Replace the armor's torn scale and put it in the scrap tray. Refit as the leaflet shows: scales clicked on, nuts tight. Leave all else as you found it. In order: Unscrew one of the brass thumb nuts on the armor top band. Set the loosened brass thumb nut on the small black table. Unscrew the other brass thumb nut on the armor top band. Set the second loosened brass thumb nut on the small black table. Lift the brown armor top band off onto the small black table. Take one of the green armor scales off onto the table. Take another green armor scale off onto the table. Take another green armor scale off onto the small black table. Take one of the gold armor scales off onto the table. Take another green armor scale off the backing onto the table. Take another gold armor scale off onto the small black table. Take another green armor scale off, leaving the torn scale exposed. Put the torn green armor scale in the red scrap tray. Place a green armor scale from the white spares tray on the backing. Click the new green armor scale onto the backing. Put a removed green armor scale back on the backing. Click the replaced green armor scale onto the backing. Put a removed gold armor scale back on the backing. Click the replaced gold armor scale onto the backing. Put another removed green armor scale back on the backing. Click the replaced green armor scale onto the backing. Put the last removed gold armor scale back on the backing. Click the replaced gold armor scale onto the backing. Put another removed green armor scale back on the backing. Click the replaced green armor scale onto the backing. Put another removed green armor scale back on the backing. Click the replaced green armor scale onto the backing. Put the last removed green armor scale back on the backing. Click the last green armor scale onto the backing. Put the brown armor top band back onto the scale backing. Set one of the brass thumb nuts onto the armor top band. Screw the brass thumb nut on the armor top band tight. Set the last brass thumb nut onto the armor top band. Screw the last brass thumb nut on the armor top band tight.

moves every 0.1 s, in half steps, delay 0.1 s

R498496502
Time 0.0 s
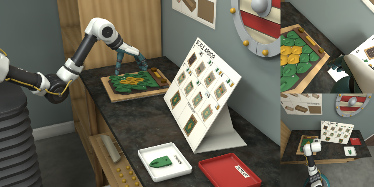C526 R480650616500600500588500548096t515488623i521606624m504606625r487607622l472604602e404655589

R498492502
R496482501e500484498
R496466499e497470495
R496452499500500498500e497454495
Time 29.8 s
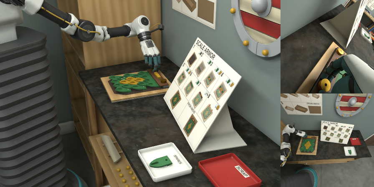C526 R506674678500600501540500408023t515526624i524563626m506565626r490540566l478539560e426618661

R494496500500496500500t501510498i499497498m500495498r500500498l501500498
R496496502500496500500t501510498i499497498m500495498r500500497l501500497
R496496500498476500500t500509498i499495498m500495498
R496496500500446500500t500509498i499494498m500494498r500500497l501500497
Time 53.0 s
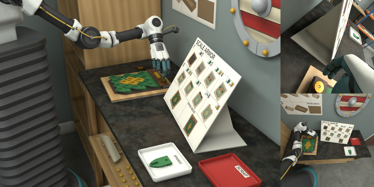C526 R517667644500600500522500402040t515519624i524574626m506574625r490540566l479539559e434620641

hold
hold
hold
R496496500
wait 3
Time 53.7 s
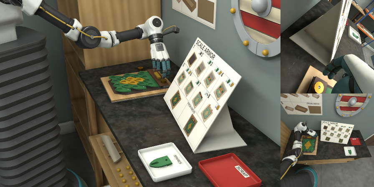C526 R516667644500600500522500403040t515519624i524574626m506574625r490540566l479539559e434620640

R496508500500502500500t500503500i499497500m500499500
R494518502t501507499i499495499m500497499r500500498l500500499
R494524504t500503500i500497500m500498500r500499500l501500500
R496522502t501508499i500495499m500495499r500500498l500500498
R498518500t500501500i500499500m500499500r500500501l500500501
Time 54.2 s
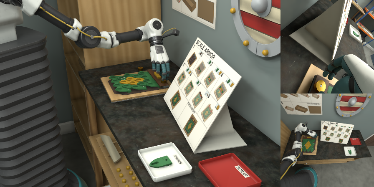C526 R516672644499600500521500402032t515524624i524571625m506572625r490540565l479539559e434620642

R498512500500500498500t500507499i500496499m500497499r500501498l500500499
Rt499501501i500496500m500497501r500500501l500500501
R496500500500498500500t499497501r500500501
Ri500497501m500497501
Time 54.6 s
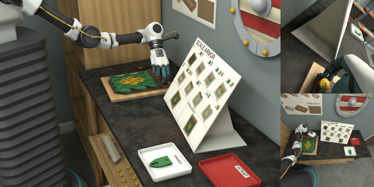C526 R516674644500600500521500402025t515528624i524567625m506569624r490540564l479539558e434620642

R496496498500496500500i500496500m500495500
Rt500498500i500501500m500495500
Rm500495500
R498496502500498500500m500497500
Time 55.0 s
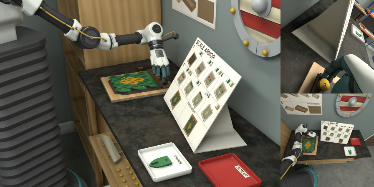C526 R516675644500600500523500403025t515524625i524564625m506564625r490540566l478539559e433621641

R498496502500492500500t501509498i500495499m500497498r500500499
R498496502500462500500t502517496i499491498m500494497r500500497l501500498
R496496500500432498500t502521494i499489497m499491495
R496496500500410498500t501515496i499492498m500492497r500500497l501501497
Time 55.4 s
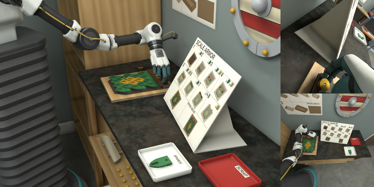C526 R516675644499600500540500408020t516528624i524563625m506563625r490540564l479539558e429627635

R498496500500400500500t500512497m500493497r500500497
R498496500500394500500t500511497i499493498l500500498
R498496500502394500500r500500497l500500498
R498496500502392500500l500500498
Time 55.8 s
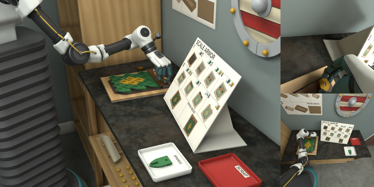C526 R516675644500600499585500447020t516528624i524563625m506562625r490540561l479540556e423633620

R498496502500392500500t500513497i498492498r500501497l500501498
R496496502500396500500t500515496i498491498m500492497l500501498
R496496502502402500500t501517495i498490497m500491496r500501498l500501498
R496496500502406500500l500501498
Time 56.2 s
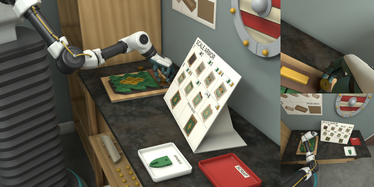C526 R516675644500600499598500520020t515528624i524563625m506563625r490541558l478541553e422629599

R496496500502414500500r500501499
R496496500500418502500
R496498500500422502500
R496498500500420502500m499491496r499501499
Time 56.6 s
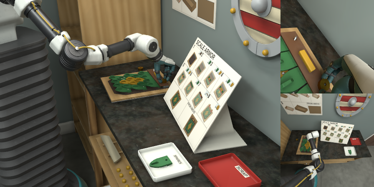C526 R516674644501600499562500578019t515528624i524563625m507563625r490542557l478542551e430619592

R496496500500422502500
R496496500502448502500
R496496500502478500500t501511497i499493498m500494498r500501499
hold
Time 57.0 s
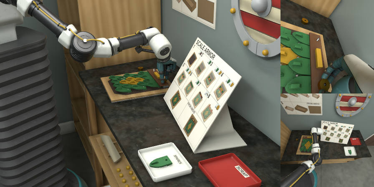C526 R516675644500600500523500597019t515528624i524563625m506562625r490543556l478542551e437615599

Rm500495498
Rt501513497m500494498
Rt500507499i499496499m500497499
R496496498498498500500t500501500i500499500m500499500
R496498498498512500500t500498500i500502500m500502500
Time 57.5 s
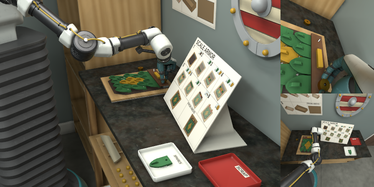C526 R516674644500600500523500597020t515527624i523563625m506563625r490543556l478542551e437615599

R496498498498542500500t500496500i500504500m500504500
R496498496500566500500t500496500
R496496498502576498500t500498500
R496494500502578498500t500500499i500501500
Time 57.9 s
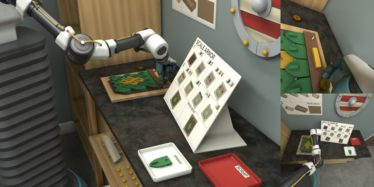C526 R516675643500600499546501589028t515524624i524567625m506567626r490543556l478542551e433618593

R496496504500580500500m500500499
R498496504500584500500t500501500
R500498502500588500500
R498498502500594500500t500500501i500501500m500502501r500498504l501498502
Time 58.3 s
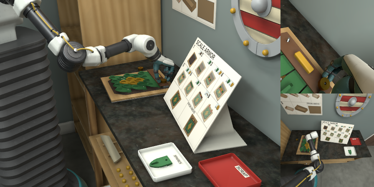C526 R516674643500600500586500551028t515524623i524568626m506567625r490543556l478542551e425624592

R498498502500602500500l501498503
R498498502498608500500i500501500m500502500r500499503l501498503
R498496502498610500500r500500502l500498503
R498496504498610500500r500500502l500498503
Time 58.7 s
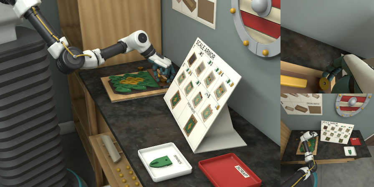C526 R516675643500600501599500484030t515524624i524569626m506569626r490541559l479540554e421633607

R498498504498610500500l500500502
R498498502498608502500t500505500i500494500m500496500r500499506l500501504
R498496502498600502500r500499505
R498494502498590502500t500505500i500494500m500496500
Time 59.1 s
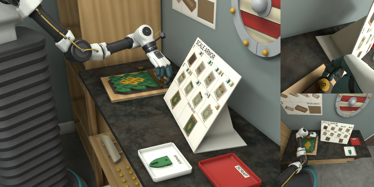C526 R516675643501600500552500415027t514525624i524567626m506568625r490540564l478539558e429627635

R496494500500556502500t501500500i500494500m500495500
Ri500494500
R494496498500500500500t501502499i500498499m501500500
Rt501509498i499498498m500500499r500500499l501500499
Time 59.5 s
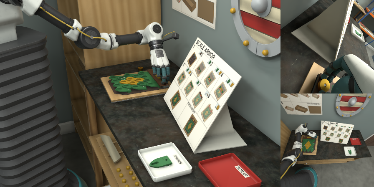C526 R516674643500600500522500402022t514525625i524561626m506563625r490540566l478539559e433621641

R494496502500496500500t501514497i499497498m500498498r500500497l501500497
R496496502500490502500t501514496i499495498m500496498
R496496500500462500500t500512497i499494498r500500497
R496496498500430500500i499493498r500500497l501500498
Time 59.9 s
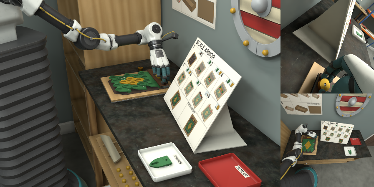C526 R516675644500600500526500403020t515528624i524563625m506564625r490540564l479539557e433622641

R496496498500408500500l501501498
R496496498500400500500r500500497l500501498
R496496498500394500500r500500497l500500498
R498496498500392500500
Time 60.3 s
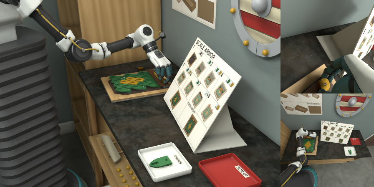C526 R516675644500600500574500433020t516529624i525563625m507564625r490540561l479540555e424632625

R498496498500394500500i498493498r500501497l500501498
R496496498500394498500
R496496498502396500500
R496496498502404500500t498510497r499501499l500501499
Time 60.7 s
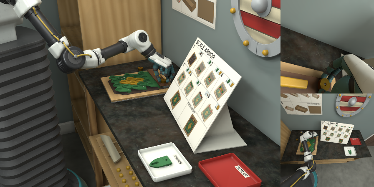C526 R516675644500600499599500510020t516529624i524563625m507565625r490541557l479541552e422629599

R498496498502408500500
R498496498500416500500
R498496498500418500500t499509498i499492498m500495498r500502499
R498496498500422500500
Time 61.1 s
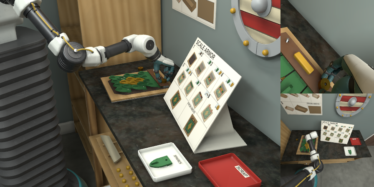C526 R516675644500600499574500567020t515529624i524563625m507565625r490542556l478542551e428621591

R498496498500422502500
R498496498500426502500t499507499i499494499m500496499
R498496498502450500500t500502500i499498500m500498500
R496496498502484500500t500499500i500501500m500501500r500499500
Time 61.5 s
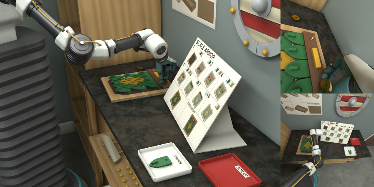C526 R516675644500600499536501593020t514529624i524563626m507565625r490543556l478542551e434617596

R496496496500526500500t500497500i500504500m500504500
R498498498500558502500t500496499i500504499m500504499
R496496500500576500500m500503500
R498494502500578498500
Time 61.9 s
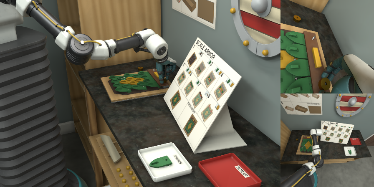C526 R516675643500600499545501589027t514526624i525567626m507569625r490542556l478542551e432617593

R498496502500578498500m500499500
R498498502502582500500m500499500
R498498504500588500500i500502500r500499502l500499501
R498498502500594500500
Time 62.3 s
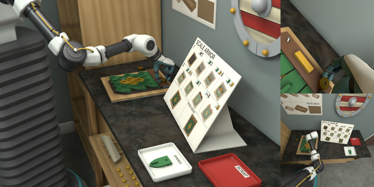C526 R516674643500600500585500552029t515524624i524568625m507569625r490542556l478542551e425624592

R498496502500600500500i500502500l500500501
R498498502498606500500m500501500r500500504l501499504
R498498504498608500500r500499504l500499503
R498498504498608500500t500499501i499500500l500500503
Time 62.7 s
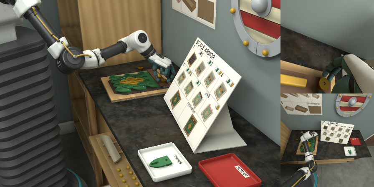C526 R516674643500600501599500485030t515524624i524570625m507569625r490541559l478541553e421632607

R498498502498608500500r500500502l500500503
R498498502498608502500t500503500i499496500m499496500r500500505l501499504
R498496502500600502500t501505500i500496500
R496494502500592502500i500496500m500496500
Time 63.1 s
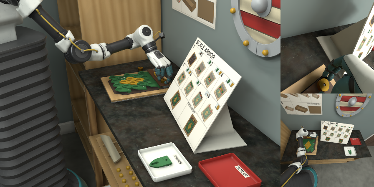C526 R516675643501600500562500421030t515524624i523570625m507569625r490540563l478540558e426630629

R496494500498562502500t500499500i500496500m500496500
R496494500t500498500i500496500m500496500
R494496500500502500500i500496500m500496500
R496496500i500495500m500496500
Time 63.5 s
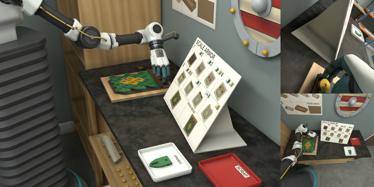C526 R516674644500600500522500402024t515525624i524564625m506563625r490540566l479539559e434621641

R496496500500496500500t501503500i500499500m500499500
R496496502500494500500t501507499i500498499m500499499r500500498l500500499
R496498504500468500500t501511497i499496498m500497498r500500497l500500497
R498498502500434500500t501511498i499494498m500496498l501500497
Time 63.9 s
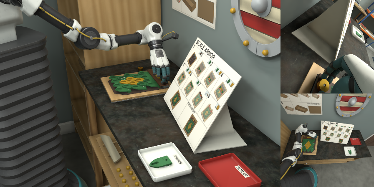C526 R516674643500600500525500403022t515526624i524563626m506562625r490540566l479539559e433621641

R498496498500412500500i499492498m500494498r500500497
R496496498500400500500t500509498r500500497l501501498
R496496500500394500500l500500498
R496496500500396500500r500500497l500500498
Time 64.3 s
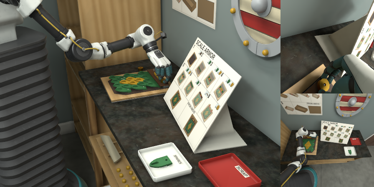C526 R516674643500600500578500438020t516528624i524563625m506562625r490540562l479540556e423633621

R496496500500394500500r500500497l500500498
R496496500502394500500
R496496500502396500500t499509498r500501497l500501498
R494496500502402500500
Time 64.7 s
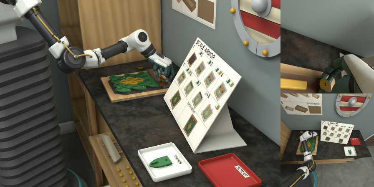C526 R516674644500600499600500498020t516528624i524564626m506562625r490540559l479540553e421632604

R494496500502408500500
R496498500502416502500r499501499l500501499
R496498498500420502500
R496498498500422502500
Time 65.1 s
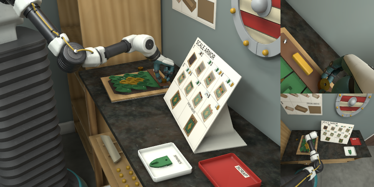C526 R516674644501600500581500559020t515528624i524564626m506563625r490541557l478541552e426623591

R496498498500422502500r500502499
R496498496500424502500
R494496498502446502500
hold
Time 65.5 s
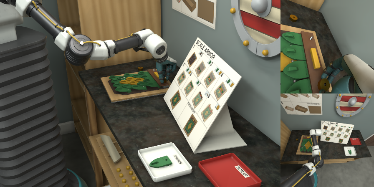C526 R516674644501600499538500593020t514528624i524564626m506562625r490543556l478541551e434617595

hold
hold
R494496496500500500500t501505499i499495499m500496499
R496496496498504500500t500501500i500499500m500499500
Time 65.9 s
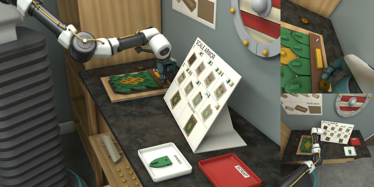C526 R516674644501600500527499596020t514528624i524563626m506562625r490543556l478541551e436616597

R496498496498530502500t500498500i500502500m500502500
R496498496498560502500t500496500i500503500m500504500
R494498496500576500500t500495500i500505500m500505500
R496496500502580500500t500497500
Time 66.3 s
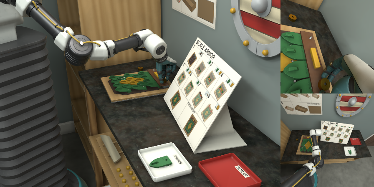C526 R516674644500600499551501586026t514525624i525566626m506566626r490543556l478541551e433618593

R498496502502580500500
R498496502500582500500m500500499
R498498502500586500500
R498498502500592500500t501500500i499501500m500501500r500498503l500499502
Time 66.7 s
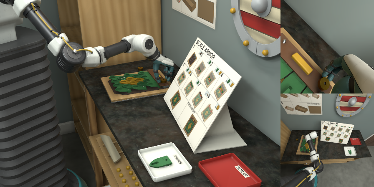C526 R516674643500600500589500545031t514523624i525569626m506568625r490543556l478541551e425624592

R500498502498602500500l501498505
R500498502498606500500r500498507l500499504
R498498502498608500500m500501500r500499504
R498498502498610500500l500500502
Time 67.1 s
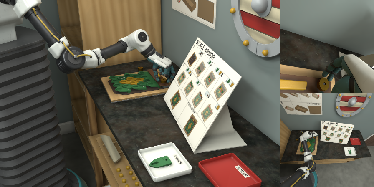C526 R516674643500600501597500477032t515523624i524570626m506569625r490541561l478540555e421632607

R498498502498610502500r500500502
R498498502498608502500t500505500i500493499m500495500r500500504l501499504
R496496502498600502500
R496496502498590502500i500493500m500495500
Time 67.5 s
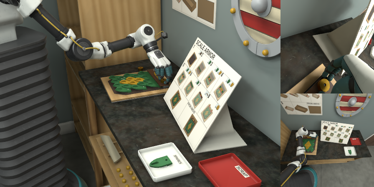C526 R516675643501600501554500416027t515525624i524567626m506568625r490540565l479539558e426630629

R496494500498562502500t500499500i500495500m500495500
Ri500501500m500495500
R494496500500502500500t501502500i500498500m500499500
R494496500500496500500t501508499i499497499m500499499r500500499l500500499
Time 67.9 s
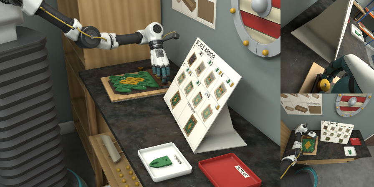C526 R516674644500600500522500402023t514525624i524563626m506563626r490541566l479539560e434620642

R496496500500496500500t501511498i499494499m500498498r500500497l500500497
R498496500500494500500l501500497
R498496500500468500500t501510498i499494499m500497499r500500497
R496496500500434500500r500500497l501501497
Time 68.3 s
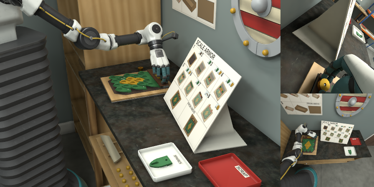C526 R516674644500600500531500405021t514527624i524563626m507563625r490540563l479539557e432623639

R496496500500412500500i499493498m500496499
R496496498500404500500r500500497
R498496500500402500500t500510498r500500497l500500498
R498496500500402500500t499511497i499492498l500500498
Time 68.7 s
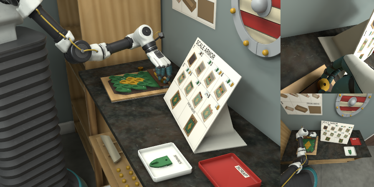C526 R516674643500600500577500437020t516527625i524563626m507562625r490541560l479540554e425631626

R496496500502404500500t499512497m499496499r500501497l500500498
R496496500502402500500l500501498
R496496500502402500500i499491497
R496498500502402500500m500495498r499501499
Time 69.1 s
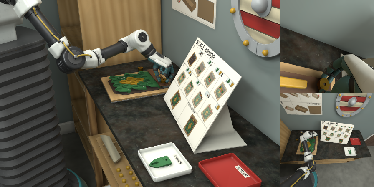C526 R516674644500600499600500500019t515529624i524564626m506563626r490541557l479541552e421632606

R496498500502408500500
R496496500502414500500
R496496500500418502500
R496498500500422502500
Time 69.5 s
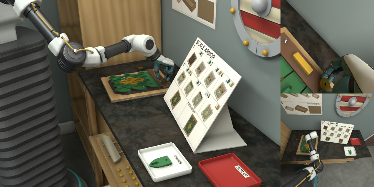C526 R516674644501600499580500560019t514529624i524563626m506563626r490542557l478541551e425624592

R496498498500424502500t501508498i498492498m500495498r500501499l500501500
R496496498502446502500t501504499i499497499m500498499
Rt500499500i500501500m500501500r500499500l500499500
R494496498502518502500t500498500i501503500m500503500r500499500l500499500
